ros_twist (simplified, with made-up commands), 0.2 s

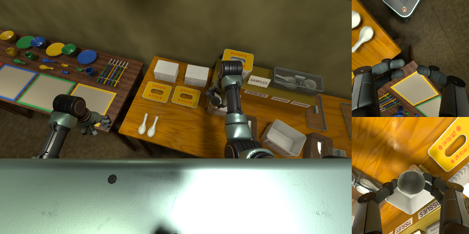R 519 -204 148, 0 0 -100, 88 47 0, 49, tips 0 -33 146, 12 33 146, -12 33 147. L 365 362 146, 0 0 -100, -55 84 0, 23, tips 0 21 130, 12 -19 131, -12 -19 131. Base. Head 0 65. Camera 116 4 834, 41 0 -91, 0 -100 0

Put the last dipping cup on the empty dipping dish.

right_twist: {linear: {x: -0.001, y: -0.002, z: 0.000}, angular: {x: 0.00, y: 0.00, z: 0.00}}
right_gripper: {position: 0.034}
right_thumb: {thumb_x: 0.000, thumb_y: 0.000, thumb_z: 0.000}
right_index: {index_x: 0.000, index_y: 0.000, index_z: 0.000}
right_middle: {middle_x: 0.000, middle_y: 0.000, middle_z: 0.000}
left_twist: {linear: {x: -0.001, y: -0.002, z: 0.001}, angular: {x: 0.00, y: 0.00, z: 0.00}}
left_gripper: {position: 0.023}
left_thumb: {thumb_x: 0.000, thumb_y: 0.000, thumb_z: 0.000}
left_index: {index_x: 0.000, index_y: 0.000, index_z: 0.000}
left_middle: {middle_x: 0.000, middle_y: 0.000, middle_z: 0.000}
cmd_vel: {linear: {x: -0.043, y: -0.292}, angular: {z: -0.39}}
head: {pan: 0.00, tilt: 0.00}
